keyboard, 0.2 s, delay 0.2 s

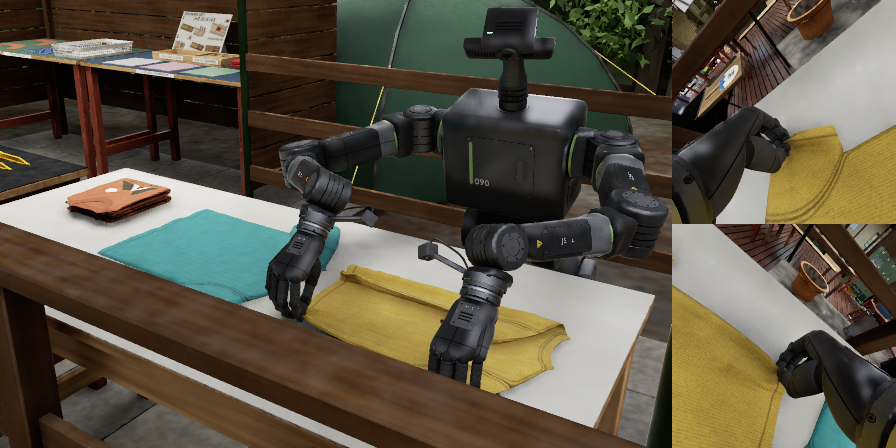R -58 586 1072, -1 100 -1, -55 -1 -84, 0, tips 16 47 119, 22 59 125, 4 57 124, -13 55 122, -28 57 109. L 167 586 838, -1 100 -1, 55 1 84, 0, tips 16 -49 119, 21 -60 125, 4 -56 123, -12 -55 122, -27 -57 110. Base. Camera 600, 0 36 93, 100 -1 0

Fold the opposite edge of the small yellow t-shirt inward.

R> index -1 -1 0 middle 0 -1 0 ring 0 -1 0 little 0 -1 0 L> thumb 0 -1 -1 index -1 1 -1 middle 0 1 0 ring 0 1 0 little 0 2 0
